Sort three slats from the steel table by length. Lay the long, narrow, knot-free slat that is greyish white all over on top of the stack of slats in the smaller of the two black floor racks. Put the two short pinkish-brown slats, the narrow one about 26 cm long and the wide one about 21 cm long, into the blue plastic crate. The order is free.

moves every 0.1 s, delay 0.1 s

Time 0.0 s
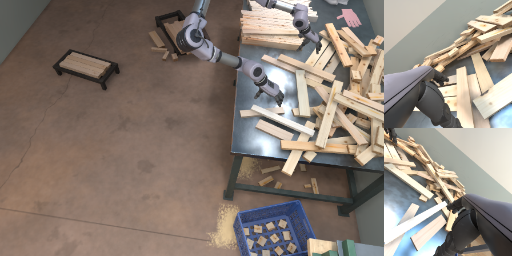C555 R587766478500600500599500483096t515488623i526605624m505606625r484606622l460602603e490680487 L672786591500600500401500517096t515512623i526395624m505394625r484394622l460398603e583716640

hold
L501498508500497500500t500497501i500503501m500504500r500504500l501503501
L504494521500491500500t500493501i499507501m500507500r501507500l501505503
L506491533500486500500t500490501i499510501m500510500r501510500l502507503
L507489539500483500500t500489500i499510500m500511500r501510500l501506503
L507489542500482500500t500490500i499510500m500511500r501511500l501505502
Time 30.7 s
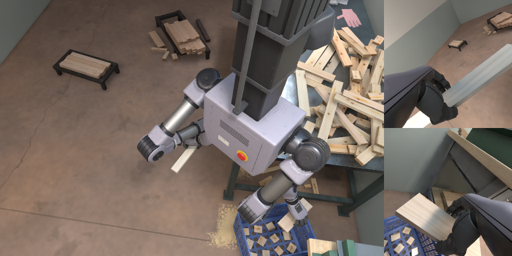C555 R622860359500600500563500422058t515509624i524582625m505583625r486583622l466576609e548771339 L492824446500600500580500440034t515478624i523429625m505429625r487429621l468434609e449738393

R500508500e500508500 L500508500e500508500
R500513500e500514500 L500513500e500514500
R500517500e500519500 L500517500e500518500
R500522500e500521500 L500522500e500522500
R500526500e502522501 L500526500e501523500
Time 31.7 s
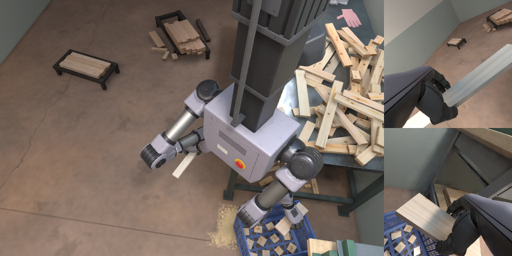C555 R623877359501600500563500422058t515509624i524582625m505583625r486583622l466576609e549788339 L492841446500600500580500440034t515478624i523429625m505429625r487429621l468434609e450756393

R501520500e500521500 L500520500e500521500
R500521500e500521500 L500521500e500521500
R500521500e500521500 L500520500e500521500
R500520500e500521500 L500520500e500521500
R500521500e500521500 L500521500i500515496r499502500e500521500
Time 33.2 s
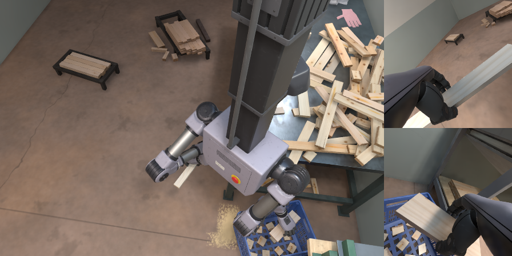C555 R623912359500600500563500422058t515509624i524582625m505583625r486583622l466576609e549822339 L492876446500600500580500440034t515478624i523429625m505429625r487428622l468434609e450790393

R500510500e497514499 L500510500e498513500
R500504500 Li500515496r499503499
Li500515496r499503499
R500501500
hold
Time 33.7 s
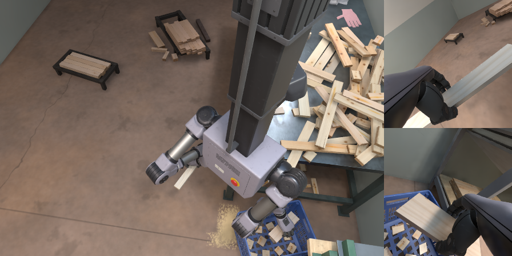C555 R623917359500600500562500422058t515509624i524582625m505583625r486583622l466576609e548828339 L492880446500600500580500440034t515478624i523429625m505429625r487429622l468434609e449795393

hold
hold
R500502500 L500502500
R500506500e500507500 L500506500i500515496r499503500e500507500
R500511500e499513500 L500512500i500515496r499503500e500513500
R500516500e499518500 L500516500i500515496r499503499e499518500
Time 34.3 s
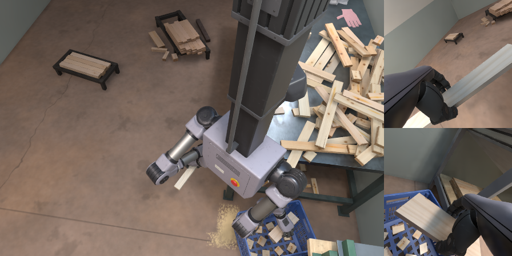C555 R623919359501600500563500422058t515509624i524582625m505583625r486583622l466576609e549829339 L492883446500600500580500440034t515478624i523429625m505429625r487429622l468434609e449796393

R500519500e500520500 L500519500i500515496r499504499e500520500
R500524500e501522500 L500524500i500515496r499503499e501522500
R500527500e502523501 L500527500i500515496r499503500e502524500
R500525500e502522501 L500525500i500515496r499503500e501523500
R500522500e501521500 L500522500i500515496r499503499e501522500
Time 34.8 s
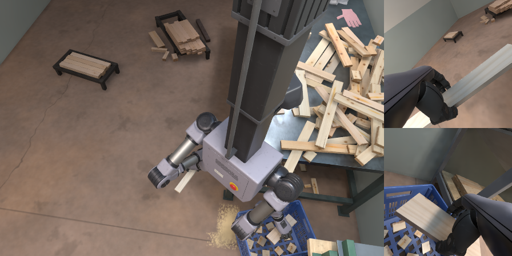C555 R622931359500600500563500422058t515509624i524582625m505583625r486583622l466576609e549840339 L492895446500600500580500440034t515478624i523429625m505429625r487429622l468434609e450807393

R500518500e500520500 L500519500i500515496r499504499e500520500
R500519500e500520500 L500519500i500515496r499503499e500520500
R500522500e500521500 L500521500i500515496r499503500e500521500
R500521500e500521500 L500520500i500515496r499503500e500521500
R500520500e500521500 L500520500t503473492i500515496r499503499e500521500
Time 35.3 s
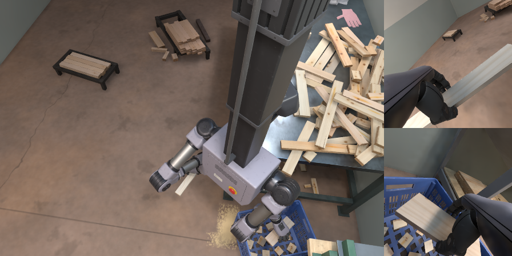C555 R622943359500600500563500422058t515509624i524582625m505583625r486583622l466576609e549851339 L492906446500600500580500440034t515478624i523429625m505429625r487429622l468434609e450819393

R500520500e499521500 L500520500i500515496r499504499e500521500
R500521500e500521500 L500521500i500515496r499504499e500522500
R500521500e500521500 L500521500i500515496r499503500e500521500
R500522500i500485499r499497499e500521500 L500522500i500515496r499503500e500522500
R500521500i500485499r499497499e500521500 L500521500i500515496r499503499e500521500
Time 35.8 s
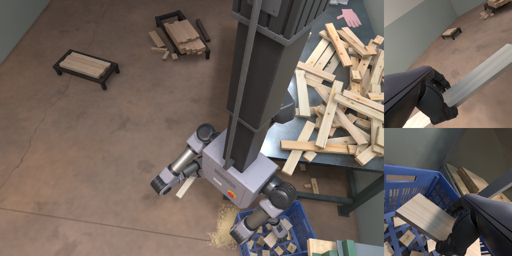C555 R622953359500600500563500422058t515509624i524582625m505583625r486583622l466576609e549862339 L492917446500600500580500440034t515478624i523429625m505429625r487429622l468434609e450830393

R500520500i500485499r499497500e500520500 L500520500i500515496r499504499e500521500
R500520500i500485498r499496500e500520500 L500520500i500515496r499504499e500521500
R500520500t502530495i500484498r499496500e500521500 L500520500i500515496r499503499e500521500
R500521500e500521500 L500521500i500515496r499503499e500521500
R500520500e500521500 L500520500t502472492i500515496r499503499e500521500
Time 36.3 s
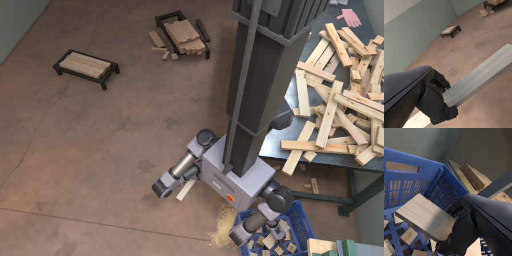C555 R623964359500600500563500422058t515509624i524582626m505583625r486583622l466576609e549874339 L492928446500600500580500440034t515478624i523429625m505429625r487429622l468434609e450841393

R500519500e499520500 L500519500i500515496r499502500e499520500
R500517500e498520499 L500517500i500515496r499502500e498520500
R500512500e497517499 L500512500t502473492i500515496r499503500e498516500
R500507500i500484498r499496500e498510500 L500507500i500515496r499503499e499510500
Ri500484498r499496500 Li500515496r499503499
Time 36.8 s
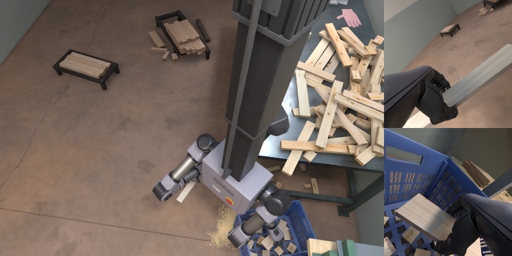C555 R623974359501600500562500422058t515509624i524582626m505583625r486583622l466576609e548884339 L492938446500600500580500440034t515478624i523429625m505429625r487429622l468434609e449852393

Ri500484498r499496500 Li500515496r499503499
Ri500484498r499496500 Li500515496r499503500
Ri500484498r499496500 Li500515496r499503500
Ri500484498r499497500 Li500515496r499503499
R500506500i500484498r499497500 Li500515496r499504499
R501523499i500484498r499496500 Li500515496r499503499
R502539498i500484498r499496500 Li500515496r499503500
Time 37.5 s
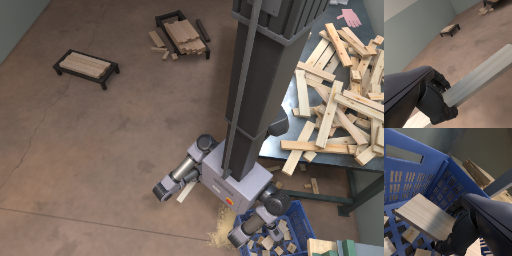C555 R623975359500600500563500422058t515509624i524582626m505583625r486583622l466576609e549885339 L492938446500600500580500440034t515478624i523429625m505429625r487429622l468434609e449853393

R503548498i500484498r499496500 Li500515496r499503500
R502552499i500484498r499497500 Li500515496r499503499
R501552500500501501500i500484498r499497499 Li500515496r499504499
R500549500i500484498r499497499 Li500515496r499503499
R500544500500500500500i500484498r499496500 Li500515496r499503500
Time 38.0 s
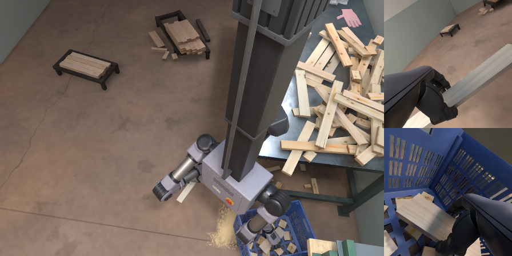C555 R623999359500600500562500422058t515509624i524582626m505583625r486583622l466576609e563893346 L492938446500600500580500440034t515478624i523429625m505429625r487429622l468434609e449852393

R500536499i500484498r499496500 Li500515496r499503500
R499526499i500484498r499496500 Lt503473492i500515496r499503499
R499517499i500484498r499497500 Li500515496r499504499
R499510499i500484498r499497500 Li500515496r499504499
R499505499i500484498r499497500 Li500515496r499503499
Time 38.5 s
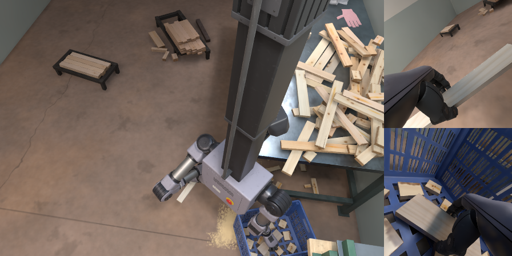C555 R624999359501600500562500422058t515509624i524582626m505583625r486583622l466576609e581897359 L493938446500600500580500440034t515478624i523429625m505429625r487429622l468434609e449852393

R499503499500500501500t503530495i500484498r499496500 Li500515496r499503499
Ri500485498m500490498r499497500 Li500515496r499503500
Rt503530495i500485498r499497500 Li500515496r499502500
Ri500486498r499497500 Li500515496r499503500
Rt502520498i500491499m500494499r499498500 Li500515496r499503499
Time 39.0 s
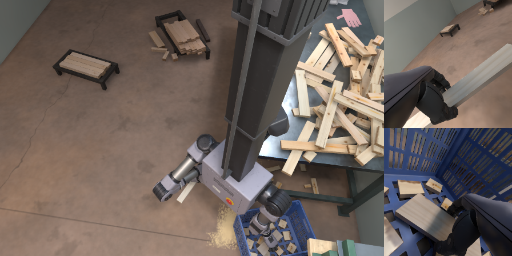C555 R624999359500600500562500422058t515509624i524582625m505582625r486583622l466576609e583897360 L493938446500600500580500440034t515478624i523429625m505429625r487429622l468434609e449853393

R498501500t500505500i500498500m500499500r500499500 Li500515496r499503499
Rt500499500i500501500m500501500r500501500 Li500515496r499503499
R498500500l500501500 Li500515496r499503499
Rt500499500i500501500m500501500r500501500l500502500 Li500515496r499503500
R498499500m500501500r500502500 Li500515496r499502500
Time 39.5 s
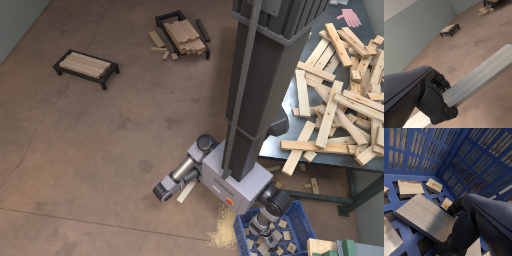C555 R624999359500600501562501422062t515506624i524584625m505584625r486584622l466577609e583897360 L493938446500600500580500440034t515478624i523429625m505429625r487429621l468434609e449853393

R499498500t500497500i500503500m500504500r500504500l499505500 Li500515496r499503500
R499496499t500494500i501508500m500507500r499507500l498510500 Li500515496r499503499
R500493500t500493500i501510500m500509500r499509500l497514498 Li500515496r499503499
R500487500i501507500m500506500r499506500 L500500500i500515496r499503499
R500480500i500502500 Lt502473492i500515496r499503499
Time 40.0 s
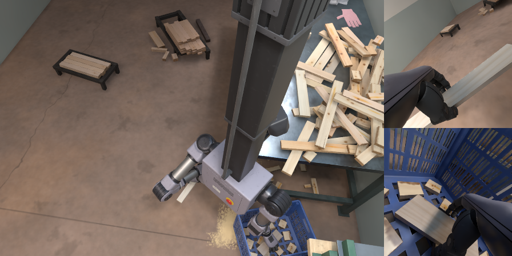C555 R624999359500600500562500422077t514500624i525593625m505592625r485593622l463590609e580897357 L492938446500600500580500440034t515478624i523429625m505429625r487429622l468434609e449853393

R499471500t501500500 Li500515496r499503500
R499464499 Li500515496r499502500
R499458499 Li500515496r499503500
R500454500 Li500515496r499503499
R501452501 Li500515496r499504499
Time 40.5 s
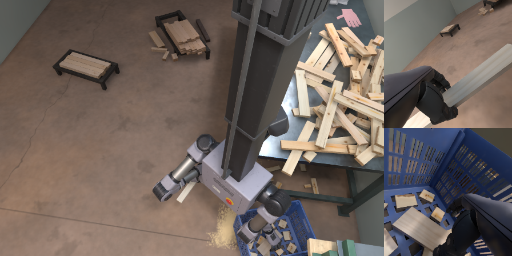C555 R623999358499600500562501422079t515499624i525594625m505594625r485594622l462593608e563893345 L492938446500600500580500440034t515478624i523429625m505429625r487429622l468434609e449853393

R501451501 Li500515496r499503499
R500453500 Li500515496r499503499
R500460500 Li500515496r499503499
R500479500 Li500515496r499503500
R500494500 Li500515496r499502500
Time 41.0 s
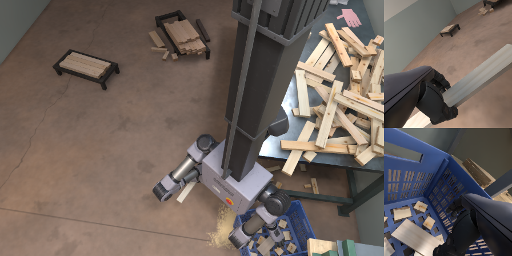C555 R623974358500600501562501422079t515499624i525594625m505594625r485594622l462593608e550886338 L492938446500600500580500440034t515478624i523429625m505429625r487429621l468434609e449853393

Li500515496r499503500
Li500515496r499503499
Li500515496r499503499
R500498500 L500498500i500515496r499503499
R500495500e500495501 L500494500i500515496r499503499e500495500
R500491500e501490501 L500490500i500515496r499503500e500490500
